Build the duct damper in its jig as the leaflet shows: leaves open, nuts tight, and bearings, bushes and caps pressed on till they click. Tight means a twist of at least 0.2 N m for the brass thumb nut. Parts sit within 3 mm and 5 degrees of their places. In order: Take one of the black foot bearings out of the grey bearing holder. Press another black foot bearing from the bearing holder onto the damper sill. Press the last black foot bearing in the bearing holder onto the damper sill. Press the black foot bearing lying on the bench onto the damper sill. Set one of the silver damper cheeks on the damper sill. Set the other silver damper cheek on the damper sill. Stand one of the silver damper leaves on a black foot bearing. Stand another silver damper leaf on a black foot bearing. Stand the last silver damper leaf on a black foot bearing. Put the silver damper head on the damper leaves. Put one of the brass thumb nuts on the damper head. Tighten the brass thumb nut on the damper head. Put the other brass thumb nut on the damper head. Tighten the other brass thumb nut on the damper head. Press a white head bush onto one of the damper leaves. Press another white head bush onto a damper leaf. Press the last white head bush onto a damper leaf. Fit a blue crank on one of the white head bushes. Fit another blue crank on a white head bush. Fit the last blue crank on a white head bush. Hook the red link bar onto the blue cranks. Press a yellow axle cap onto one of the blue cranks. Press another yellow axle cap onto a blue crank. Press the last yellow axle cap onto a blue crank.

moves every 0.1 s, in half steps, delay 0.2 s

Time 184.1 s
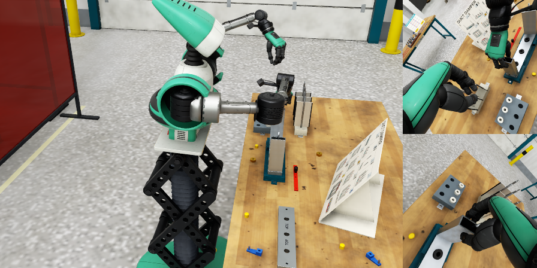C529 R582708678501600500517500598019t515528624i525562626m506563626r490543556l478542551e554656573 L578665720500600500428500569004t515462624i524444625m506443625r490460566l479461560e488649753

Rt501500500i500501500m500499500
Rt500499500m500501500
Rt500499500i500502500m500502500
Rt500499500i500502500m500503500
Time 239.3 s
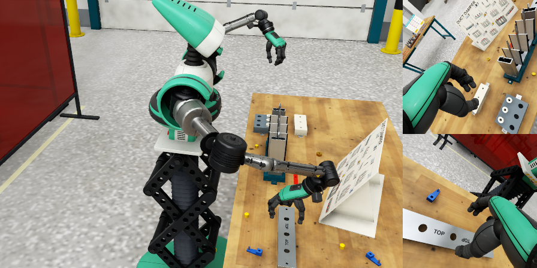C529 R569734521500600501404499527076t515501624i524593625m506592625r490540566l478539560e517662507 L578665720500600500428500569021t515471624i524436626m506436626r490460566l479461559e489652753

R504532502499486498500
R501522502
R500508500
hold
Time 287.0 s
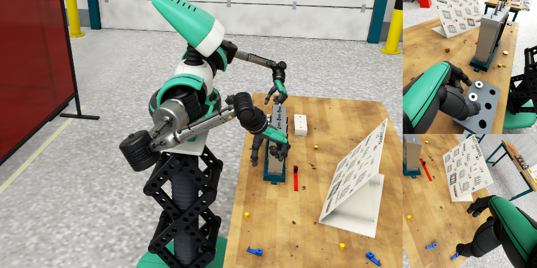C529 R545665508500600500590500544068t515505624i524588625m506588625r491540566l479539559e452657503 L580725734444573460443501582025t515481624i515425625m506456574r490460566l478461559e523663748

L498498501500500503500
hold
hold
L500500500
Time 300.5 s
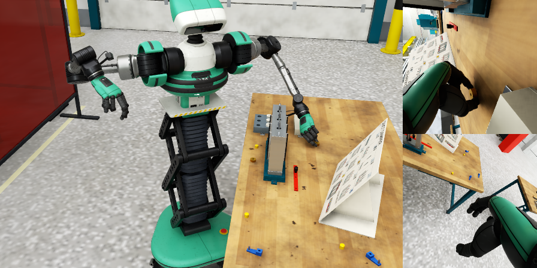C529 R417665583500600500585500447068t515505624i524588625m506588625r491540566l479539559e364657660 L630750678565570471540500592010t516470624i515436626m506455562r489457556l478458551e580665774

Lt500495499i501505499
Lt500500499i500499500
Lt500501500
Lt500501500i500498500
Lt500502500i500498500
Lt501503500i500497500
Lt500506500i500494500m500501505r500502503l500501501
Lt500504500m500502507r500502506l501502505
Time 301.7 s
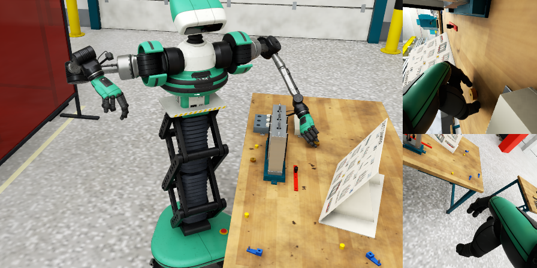C529 R417665583500600500585500447068t515505624i524588625m506588625r491540566l479539559e364657660 L630750678565570472540500592020t515478624i515428626m506457571r490460562l479460556e580665774

Lm500500502r500500502l500500502
Lr500500502
Lr500500502
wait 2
L500490500
L500478500
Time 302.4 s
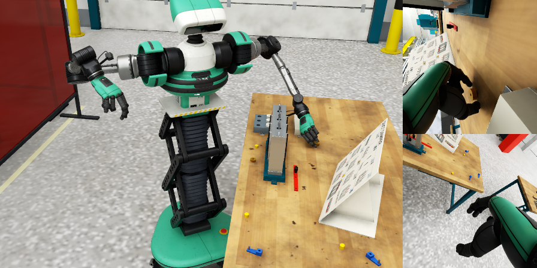C529 R417665583500600500585500447068t515505624i524588625m506588625r491540566l479539559e364657660 L630750678565570472540500592021t515478624i515428626m507457574r490460566l478461559e580665774

L500462500
L500452500
L500458500
L500470500
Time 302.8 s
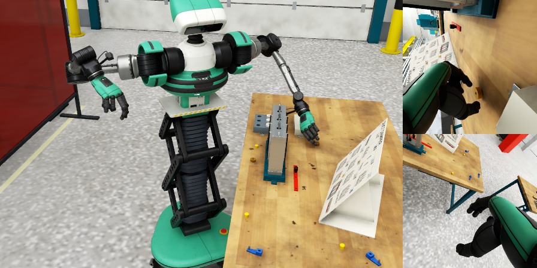C529 R417665583500600500585500447068t515505624i524588625m506588625r491540566l479539559e364657660 L630744678565570471540500592021t515478624i515428626m507457574r490460566l478461559e581658774

L502484499
hold
L500500500
hold
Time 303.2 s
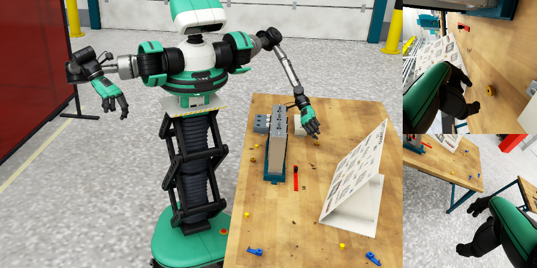C529 R417665583500600500585500447068t515505624i524588625m506588625r491540566l479539559e364657660 L630739678565570472540500592021t515478624i515428626m507457574r490460566l478461559e581654774

hold
Lt500504501i500495501m499500504
Lt500514502i501484502m499496521
Lt500525501i503478500m498475542
Lt500528498i507478498m498452543
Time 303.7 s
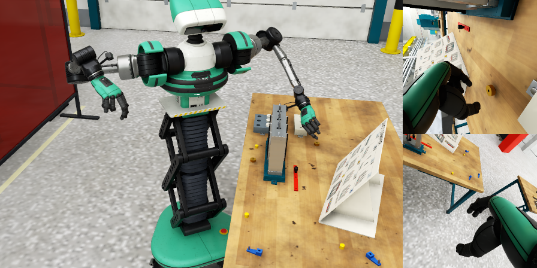C529 R417665583500600500585500447068t515505624i524588625m506588625r491540566l479539559e364657660 L630739678565570471540500592037t515488626i516416628m506456590r490460566l478461559e581654774

Lt500519497i506482497m501444526
Li505490498m502465507
Lm502482500
hold
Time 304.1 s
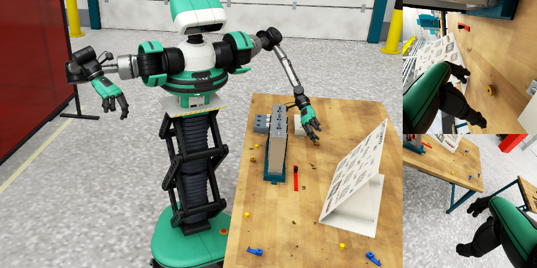C529 R417665583500600500585500447068t515505624i524588625m506588625r491540566l479539559e364657660 L630739678565570471540500592096t515511623i522395625m505400626r490460566l478461559e581654774

Lt500498501i500503501m500504500
L502498499501500504500t500492501i500509501m500512500
L503498500504502509500t500489501i500512501m500512500
L504498499509506518500t500487501i500511500m500512500
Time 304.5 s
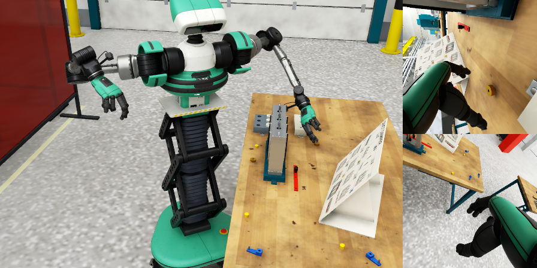C529 R417665583500600500585500447068t515505624i524588625m506588625r491540566l479539559e364657660 L630739678564571472540500592094t515509624i523399626m506401625r490460566l478461559e581654774

L504496499513508528500i500510499m500512500
L508494497520510537500i500510500m500512500e548450454
L509494496524512545500t500497498i500511500m500512500e552460446
L508496494526514548500t500493499i500512500m500505500
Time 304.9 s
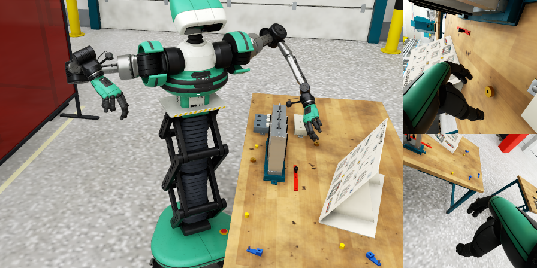C529 R417665584500600500585500447068t515505624i524588625m506588625r491540566l479539559e364657660 L630739678544587478547499588064t515496625i523416626m506419625r490460566l478461559e588646768

L511498494528514547500t500490500i500504500m500505500
L510504497526512541500t500489500i500505500m500504500
L508512497524510535500t500499500i500502500m500502500
L506518498518506527500t500496499i500506499m500504499r500500499l501500499
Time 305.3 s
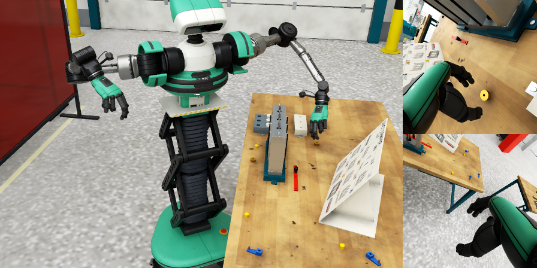C529 R417665583500600500585500447068t515505624i524588625m506588625r491540566l479539559e364657661 L631739678515598490554500584046t515486625i523424626m506425625r490460566l478461559e598646756

L505520496510504517500t500497500i500501500m500501500r500500501l501500500
L503518500506502508500t500495500r500500501
L498514501i501500500m500501500r500500501
L498508501t500494499i500503499m500503499r500500498l500500499
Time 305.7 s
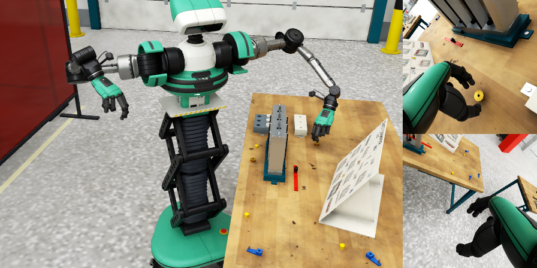C529 R417665583500600500585500447068t515505624i524588625m506588625r491540566l479539559e364657661 L631744678500600500557500582039t515481624i523427626m506427625r490460566l479461559e603650749

Lt500499500i500499500m500499500r500500499l500500501
Ll500500501
Lr500500501
hold
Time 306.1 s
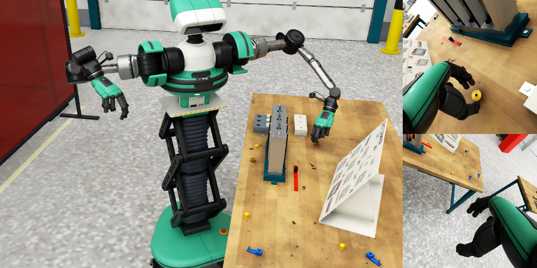C529 R417665583500600500585500447068t515505624i524588625m506588625r491540566l479539559e364657661 L631744678500600500557500582038t515480624i524427625m506427625r490460566l479461560e604650748

L500502500
L500504500
L497508500
L497510500
L498512501
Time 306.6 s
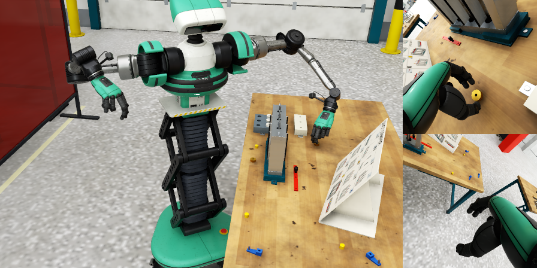C529 R417665583500600500585500447068t515505624i524588625m506588625r491540566l479539559e364657661 L631745678500600499557500582038t515480624i524426625m506427625r490460566l479461560e604650748

L501512502
L500510500
L502510499
L502510499
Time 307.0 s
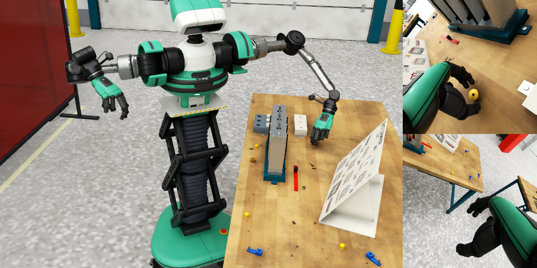C529 R417665583500600500585500447068t515505624i524588625m506588625r491540566l479539559e364657661 L631748678500600500557500582038t515480624i524426625m506427625r490460566l479461560e604651747

L502510499
L503510498
L503510498
L503510498
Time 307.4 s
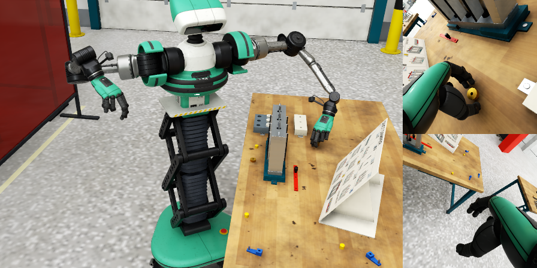C529 R417665583500600500585500447068t515505624i524588625m506588625r491540566l479539559e364657661 L631750677500600500557500582038t515480624i524426625m506427625r490460566l479461560e605652745

L498500501
hold
hold
hold
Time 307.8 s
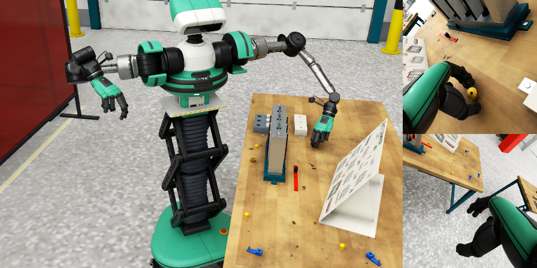C529 R417665583500600500585500447068t515505624i524588625m506588625r491540566l479539559e364657661 L631750677501600500557500582039t515480624i524426625m506427625r490460566l479461560e605652745

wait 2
Lt499495500i500505500m500504500
Lm500505500
Lt500495500i500505500m500505500
Lt500495500i500505500m500505500
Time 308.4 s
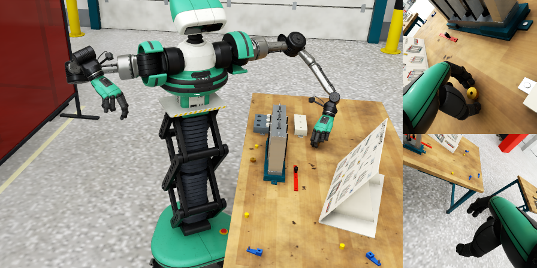C529 R417665583500600500585500447068t515505624i524588625m506588625r491540566l479539559e364657661 L631750677501600500557500582035t515478624i524429625m506429625r490460566l479461560e605652745

Lt500495500i500505500m500505500
Lt500495500i500505500m500505500
Lt500495500i500505500m500505500
Lt500494500i500506500m500505500
